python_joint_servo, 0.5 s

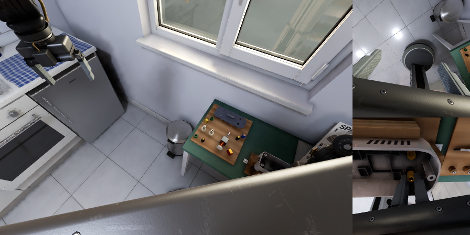R joints 51 90 -112 109 -41 -8 -49, 138 -550 98, -20 11 -97, -49 -87 0, 13. L joints 127 29 -120 100 -74 30 157, 531 253 481, 0 0 -100, 0 -100 0, 110. Torso joints 896. Base. Camera 119 -13 799, 54 -10 -84, -18 -98 0
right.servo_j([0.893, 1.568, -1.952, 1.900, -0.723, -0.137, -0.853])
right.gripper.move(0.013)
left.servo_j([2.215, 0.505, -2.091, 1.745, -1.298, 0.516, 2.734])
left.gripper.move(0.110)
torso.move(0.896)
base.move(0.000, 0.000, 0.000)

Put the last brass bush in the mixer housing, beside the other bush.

right.servo_j([0.875, 1.546, -1.963, 1.876, -0.692, -0.136, -0.856])
right.gripper.move(0.007)
